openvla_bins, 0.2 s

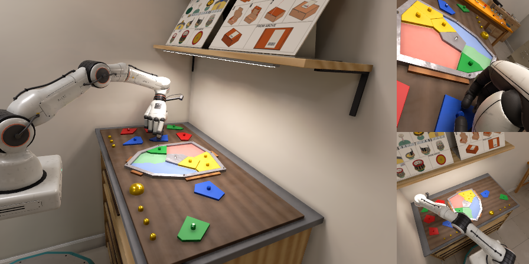R -203 30 1245, -9 95 30, -1 30 -96, 7, tips 25 46 154, 26 87 157, 9 62 105, -14 57 94, -30 55 84. Base. Camera 482, 9 -94 -33

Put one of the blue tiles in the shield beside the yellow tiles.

128 132 130 128 130 127 7 128 128 128 128 125 128 128 128 128 128 128 128 128 128 128 128 128 128
